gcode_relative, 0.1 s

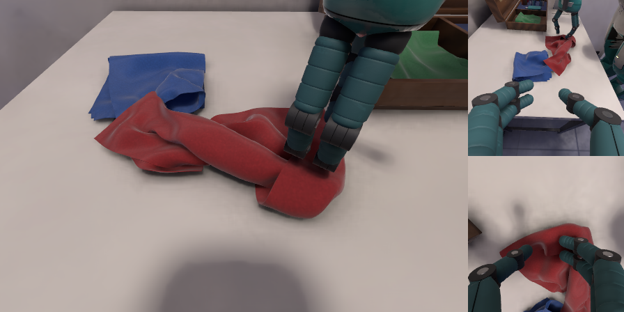R 334 -81 41, 1 0 -100, -84 55 -1, 37, tips 0 -28 145, 12 26 146, -12 27 146. L 417 299 148, -2 -82 -58, -100 2 1, 34, tips 0 26 146, 12 -25 146, -12 -25 147. Base. Head 0 49. Camera 186 0 173, 66 0 -75, 0 -100 0

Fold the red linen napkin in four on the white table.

T1 G91 G1 X0.2 Y0.6 Z-2.9 A0.0 B0.0 C0.0 S37.0
T2 G91 G1 X0.0 Y0.0 Z0.0 A0.0 B0.0 C0.0 S34.6
